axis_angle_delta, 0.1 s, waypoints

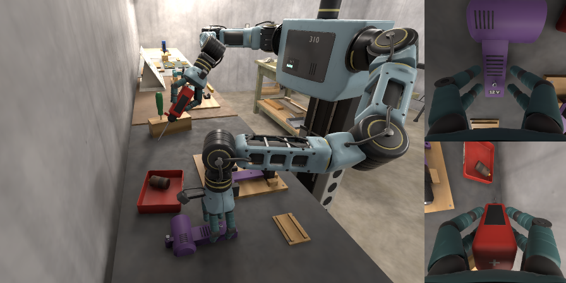R 513 -139 221, 63 14 -76, 77 -24 59, 33, tips 19 -25 130, 19 24 130, -19 24 130, -19 -27 130. L 553 242 34, 0 0 -100, -17 -98 0, 46, tips 19 32 131, 19 -31 130, -19 -31 131, -19 31 131. Base. Camera 727 577 489, -37 -79 -49, -91 42 1

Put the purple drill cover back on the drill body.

right position: -0.1 0.0 0.1; rotation: -0.95 0.31 0.05 0.4; gripper: 1.9; thumb: -0.1 2.6 -1.1; index: 0.0 -3.9 -2.1; middle: 0.0 -3.9 -2.1; ring: 0.0 4.0 -2.0
left position: -0.1 0.1 -1.4; gripper: 4.9; thumb: 0.0 0.1 0.0; index: 0.0 -0.2 0.0; middle: 0.0 -0.2 0.0; ring: 0.0 0.2 0.0
base: 0.0 0.0 0.0
